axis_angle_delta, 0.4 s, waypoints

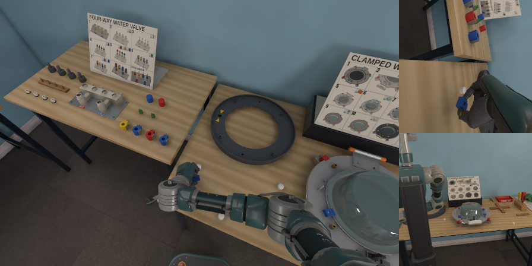R 419 68 849, 17 -49 -86, 95 32 0, 9, tips 15 31 124, 16 65 125, 7 45 63, -10 42 57, -21 41 51. Base. Camera 124 9 1604, 56 7 -82, 13 -99 0

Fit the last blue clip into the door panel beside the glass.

position: 1.3 -11.7 3.3; rotation: -0.02 0.00 -1.00 11.2; gripper: 0.0; thumb: 0.1 1.5 -0.5; index: 0.1 -1.5 -0.5; middle: 0.0 0.0 -0.1; ring: 0.0 0.0 0.0; little: 0.0 0.0 -0.1
base: 0.0 0.0 0.0
